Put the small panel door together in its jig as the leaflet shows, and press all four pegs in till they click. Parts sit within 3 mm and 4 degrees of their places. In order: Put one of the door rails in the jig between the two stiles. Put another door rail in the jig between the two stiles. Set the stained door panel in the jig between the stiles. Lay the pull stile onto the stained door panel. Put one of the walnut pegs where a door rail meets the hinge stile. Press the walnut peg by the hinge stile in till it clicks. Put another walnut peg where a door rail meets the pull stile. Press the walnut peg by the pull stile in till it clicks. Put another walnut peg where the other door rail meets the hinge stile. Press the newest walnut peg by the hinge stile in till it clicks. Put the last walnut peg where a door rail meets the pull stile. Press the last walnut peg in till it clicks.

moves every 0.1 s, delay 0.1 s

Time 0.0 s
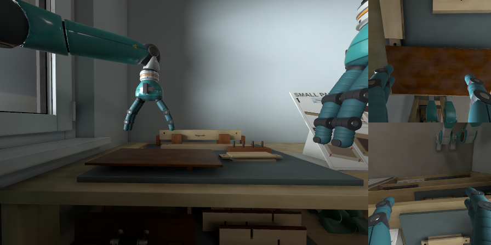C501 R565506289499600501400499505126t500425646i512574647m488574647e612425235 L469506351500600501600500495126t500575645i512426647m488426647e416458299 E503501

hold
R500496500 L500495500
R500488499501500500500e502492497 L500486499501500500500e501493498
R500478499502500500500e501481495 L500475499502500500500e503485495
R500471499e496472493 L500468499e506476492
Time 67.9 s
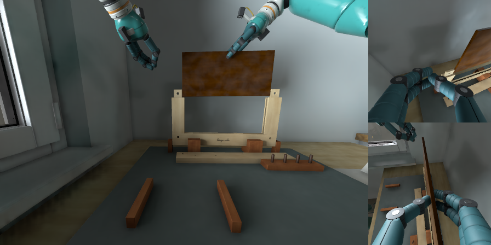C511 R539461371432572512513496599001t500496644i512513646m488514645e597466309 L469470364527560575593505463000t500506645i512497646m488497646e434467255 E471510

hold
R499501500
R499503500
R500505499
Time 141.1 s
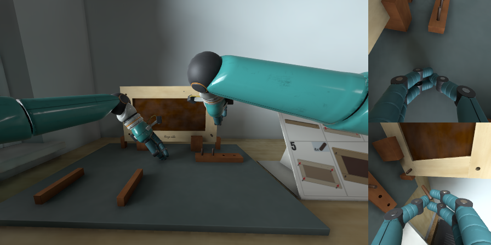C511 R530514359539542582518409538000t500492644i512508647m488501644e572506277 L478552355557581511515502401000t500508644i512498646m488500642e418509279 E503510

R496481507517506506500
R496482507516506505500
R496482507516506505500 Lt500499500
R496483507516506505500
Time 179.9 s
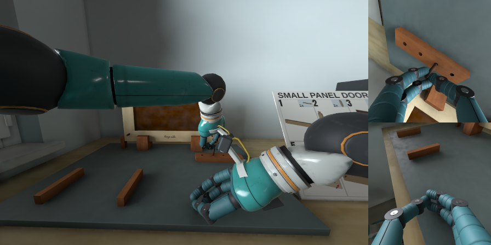C511 R506553302431565533542498591000t500493644i512502646m488501643e601539238 L524542357518581555414540469000t500507644i512490647m488498644e449494286 E503510

L487484500509489489500
L480487501510489488500
L473490501510489488500
L468491501510489488500
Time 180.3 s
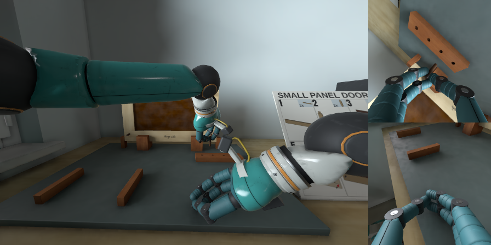C511 R506553302431565533542498591000t500493644i512502646m488501643e601539238 L517533357520568570428559464000t500507644i512490647m488498644e435497286 E503510

L466491502510489489500
L466492502510489489500
L467492502510489488500
L467491503510489488500e473513490
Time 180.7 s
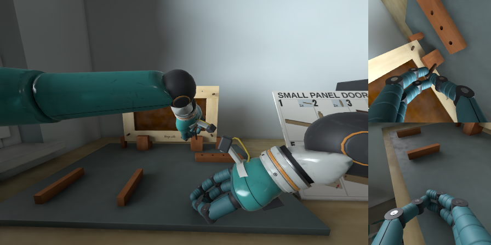C511 R506553302431565533542498591000t500493644i512502646m488501643e601539238 L504529357519555581443574463000t500507644i512490647m488498644e424502283 E503510

L467491503510488489500e476511489
L467490503510488489500
L468489503510489488500
L468490503510489489500
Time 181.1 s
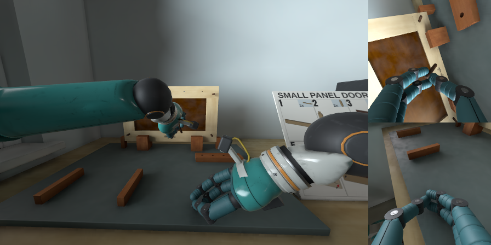C511 R506553302431565533542498591000t500493644i512502646m488501643e601539238 L489524358512539591464587468000t500507644i512490647m488498644e413508278 E503510

L468489504510489489500
L469488505510489488500e487511490
L469487505511488488500e489509491
L469486505511488489500
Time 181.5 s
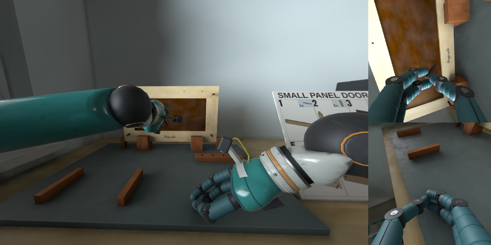C511 R506553302431565533542498591000t500493644i512502646m488501643e601539238 L475518359502523597485596477000t500507644i512490647m488498644e406513272 E503510

L469485506510489489500
L470485506510489488500t500493497i500513494
L471485506510488488500
L471485506510488489500e499505496
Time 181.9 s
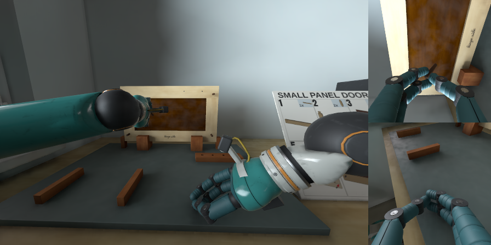C511 R506553302431565533542498591000t500493644i512502646m488501643e601539238 L460510361486507599507600494000t500507644i512491647m488498644e403518268 E503510

L471485507510489489500e499503498
L470484507510489489500e501504498
L471485506510488488500e503504499
L471484506510488488500
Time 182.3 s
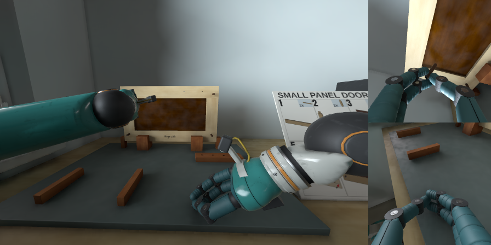C511 R506553302431565533542498591000t500493644i512502646m488501643e601539238 L446503364470496595524596512000t500507645i512491646m488498644e403520267 E503510

L475486507510489489500
L479490508510489489500
L487494511510489488500
L494498513510489489500
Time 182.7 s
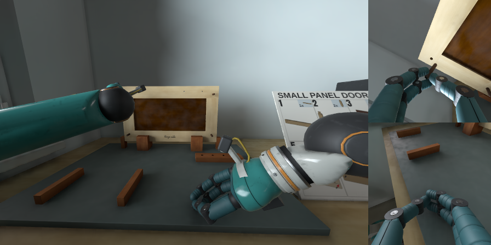C511 R506553302431565533542498591000t500493644i512502646m488501643e601539238 L435497366453488588536588531000t500507645i512491646m488498644e408521269 E503510

L499501512509490491500
L501501510507492493500
L501502506503496496500
L500501503
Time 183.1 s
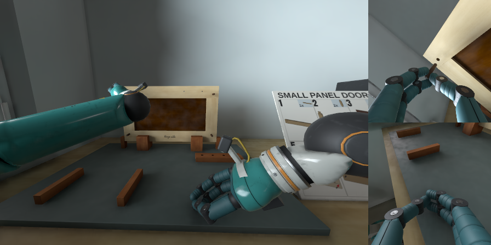C511 R506553302431565533542498591000t500493644i512502646m488501643e601539238 L435497370440485579542578546000t500507645i512491646m488498644e418521273 E503510

hold
L500501501500500500500
hold
hold
L500501503501502500500
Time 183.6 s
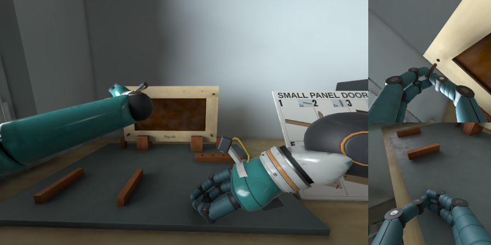C511 R506553302431565533542498591000t500493644i512502646m488501643e601539238 L434497370440485579542578547000t500507645i512491646m488498644e418521273 E503510

L500501505502504500500
L499501506502505500500
L500501506e495497501
L500501505
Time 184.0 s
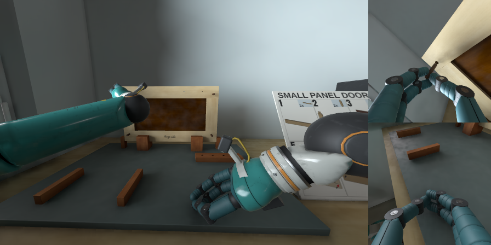C511 R506553302431565533542498591000t500493644i512502646m488501643e601539238 L434497373445483581545577546000t500507645i512491646m488498644e416521272 E503510

L501501505
L500501504500499499500
L500500505
L500500506
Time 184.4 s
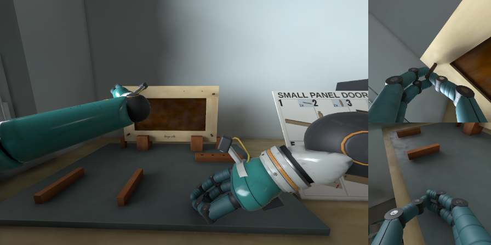C511 R506552302431565533542498591000t500493644i512502646m488501643e601539238 L434497374444483581545576547000t500507645i512491646m488498644e417520273 E503510

L501501506
L500501506
L500501506500501500500
L499501506500502500500
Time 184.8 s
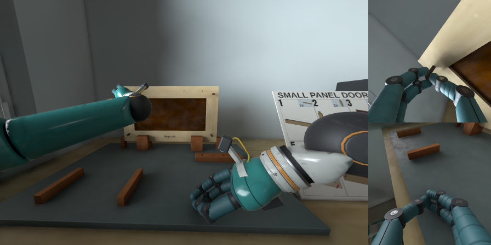C511 R506552302431565533542498591000t500493644i512502646m488501643e601539238 L435497376444483581545576547000t500507645i512491646m488498644e418519274 E503510

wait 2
L500501501
hold
Lt500495498i500509496m500502499
Lt500499500i500502499m500501500
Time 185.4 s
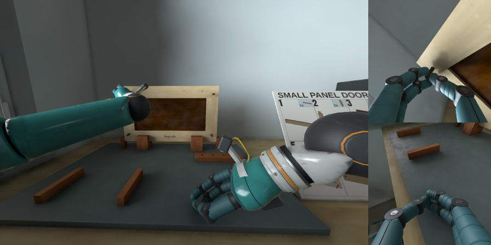C511 R506552302431565533542498591000t500493644i512502646m488501643e601539238 L434497377445483582545576546000t500507645i512491646m488498644e418519274 E503510

Lt500501500i500499500m500499500
Lt500502500i500498500m500497500
Lt500503500i500497500m500496500
Lt500506500i500495500m500493501
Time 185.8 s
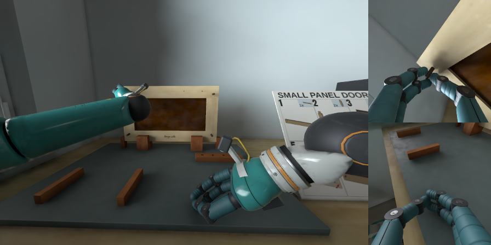C511 R506552302431565533542498591000t500493644i512502646m488501643e601539238 L434497377445483582545576546000t500509645i512488647m488496644e418519274 E503510

Lt500506500m500492502
Li500498500m500493502
Lm500494501
Lm500496501
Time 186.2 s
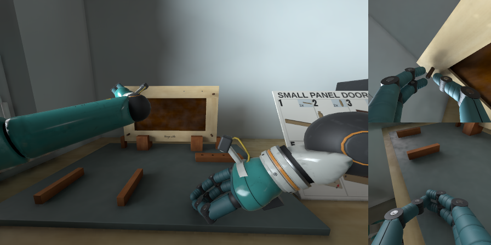C511 R506552302431565533542498591000t500493644i512502646m488501643e601539238 L434497377445483582545576546012t500515645i512485647m488488646e418519274 E503510

L500501499
L500501492
L499500487
L499498486
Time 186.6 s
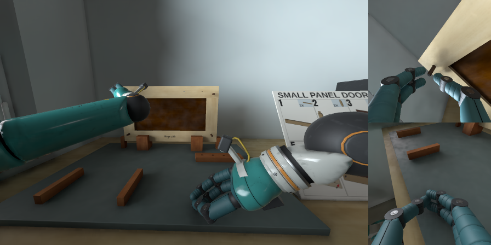C511 R506552302431565533542498591000t500493644i512502646m488501643e601539238 L434497374445483582546576546013t500515645i512485647m488485646e416521273 E503510

L499495488
L498492493
L498491498
hold
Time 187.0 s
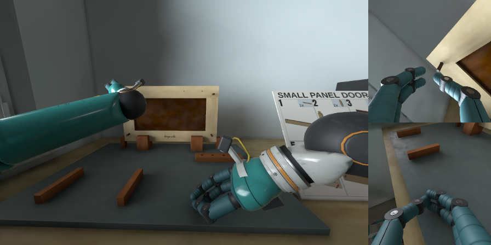C511 R506553302431565533542498591000t500493644i512502646m488501643e601539238 L434493370445483582546576546013t500515645i512485647m488485646e414521272 E503510

hold
hold
hold
L500500503
L500501506e500495503
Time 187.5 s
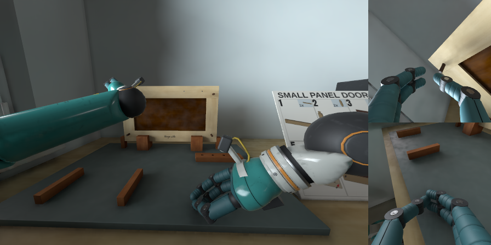C511 R506552302431565533542498591000t500493644i512502646m488501643e601539238 L434493370445483582545576546013t500515645i512485647m488485646e414521272 E503510

L501501507
L500501506
L501502506t500501501
L500502507
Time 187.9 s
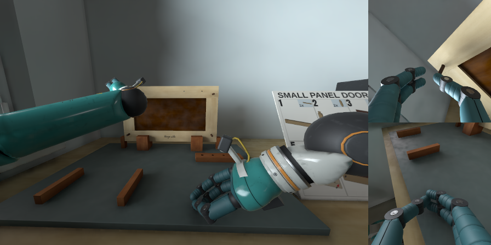C511 R506553302431565533542498591000t500493644i512502646m488501643e601539238 L434493372445483582545576546013t500515645i512485647m488485646e414519273 E503510

L500501507t500502501
L500501507
L501501507t500504501
L501501508
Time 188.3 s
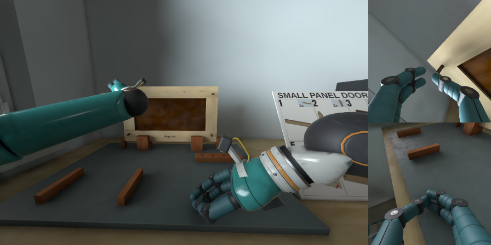C511 R506553302431565533542498591000t500493644i512502646m488502643e601539239 L434493375445483582545576546009t500512644i512485647m488485646e416519274 E503510

Rm500502503 L500501508t500507503
L500502509t500509504
L500501509t500511505
L500500509t500514506
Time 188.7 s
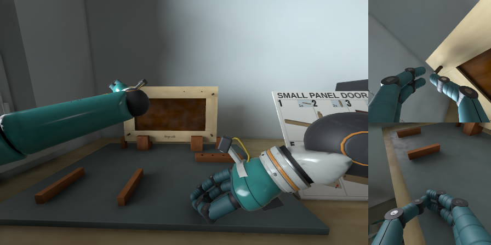C511 R506553303431565533542498591000t500493644i512502646m488502643e601539239 L434494376445483582545576546006t500508642i512485647m488485646e417518275 E503510

Lt500516506
Rt500501500 Lt500518507
Lt500520507
Lt500522507
Lt500523507
Lt500524507
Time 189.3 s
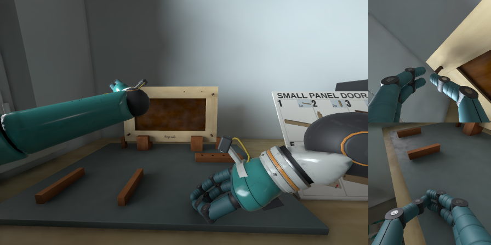C511 R506553303431565533542498591000t500493644i512502646m488502643e601539239 L434493376445483582545576546007t500510643i512485647m488485646e417518275 E503510

Rt500502499m500501502 L500502509t500525507
Lt500526507
L500502510t500527507
Lt500528507
Rt500501500m500500502 Lt500528507
Lt500529507
hold
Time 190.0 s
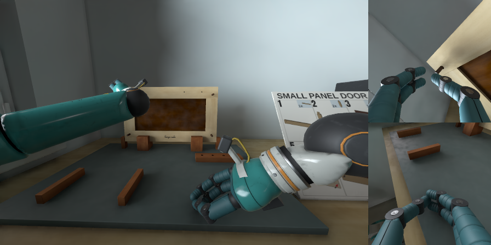C511 R506553303431565533542498591000t500494644i512502646m488503643e601539239 L434493376445483581545576547009t500512643i512485647m488485647e417518275 E503510

R501515499 L500503509t500529507
R501510499 L500502504t500530507
R501502499i500500499m500501503 L500501498499501501500t500536506i500494500m500494500
R501492500t500491501i500510501m500510503 L500500491500502501500t500544502i500486500m500485500
R501481501t500479502i500519501m500518502 L501499484500503501500t500549497i500480500m500480500
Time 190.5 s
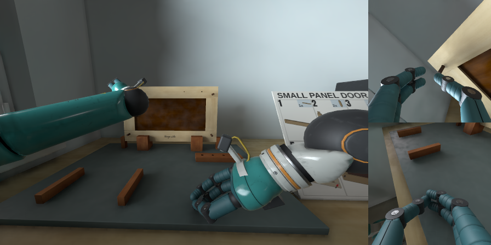C511 R506552301432567531541499591000t500494645i512503646m488504646e601538240 L434492373445483582545576546023t500523647i512482647m488483647e414520273 E503510

R500473501t500475501i500531501m500530501 L501497478501505502500t500522496e480504488
R500471499t500476500m500525500 L502495472502507502500t500490499e476504485
R499470498i500517499 L502497470502508503500t500478501e475505483
R500470500t500493499 L503497471501508503500t500481501i500499500e476505483
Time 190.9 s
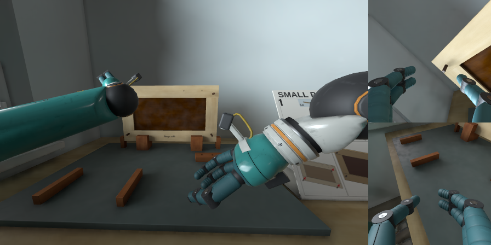C511 R506540301432567531541500591046t500467646i512531647m488531647e601533246 L435490363453480586547577543069t500551646i512465647m488465647e404522266 E503510

R500470501t500498500 L503497473501508503500e477503484
R501473501 L502497476502507503500t500495499
R500479500 L502498481502506502500
R500486500 L502499486501504501500
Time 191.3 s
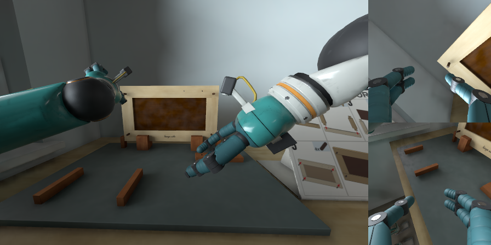C511 R506528301432567531542500591055t500463646i512535646m488535647e601528251 L436488352463476590548578540056t500538646i512464647m488465647e397523261 E503510

R500494500 L501501493
R500499500
hold
hold
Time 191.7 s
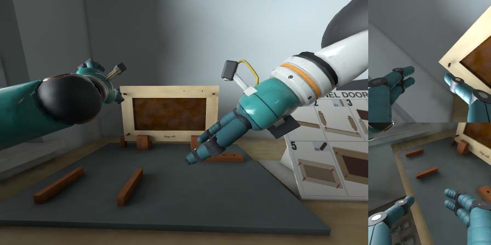C511 R506524301432567531542500591055t500463646i512535646m488536647e600526253 L437487348467475591549578539054t500536645i512464647m488465647e394523259 E503510

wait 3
R500502499
hold
R500501500
hold
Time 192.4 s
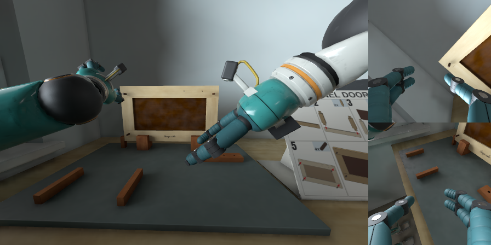C511 R506524301432567531541500591055t500463646i512535646m488536647e600526253 L437487349467475591549578539054t500536645i512464647m488465647e394523259 E503510

hold
hold
hold
hold
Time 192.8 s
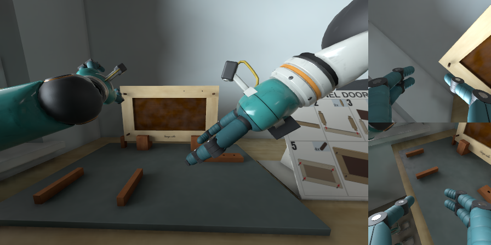C511 R506524301432567531541500591055t500463646i512535646m488536647e600526253 L437487349467475591549578539054t500536645i512464647m488465647e394523259 E503510

hold
hold
hold
hold
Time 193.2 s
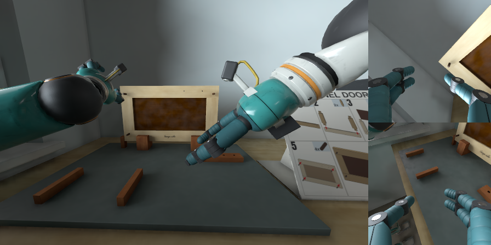C511 R506524301432567531541500591055t500463646i512535646m488536647e600526253 L437487349467475591549578539054t500536645i512464647m488465647e394523259 E503510

done
